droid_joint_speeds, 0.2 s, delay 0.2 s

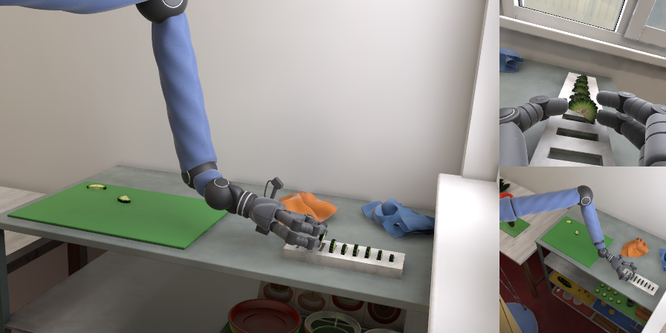R joints -48 95 -45 85 -67 -31 -27, -205 -1073 53, -77 -60 -22, -64 75 16, 38, tips 0 -31 159, 15 28 160, -15 31 160. Torso joints 865. Base. Camera -1106 -301 515, 82 -51 -26, -52 -85 5

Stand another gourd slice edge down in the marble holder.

[0.00, -0.03, 0.01, -0.04, 0.01, -0.01, -0.03, 0.77, 0.000, 0.000, 0.000, 0.000, 0.000, 0.000, 0.000, 0.000, 0.000, 0.000, 0.000, 0.000, 0.00]
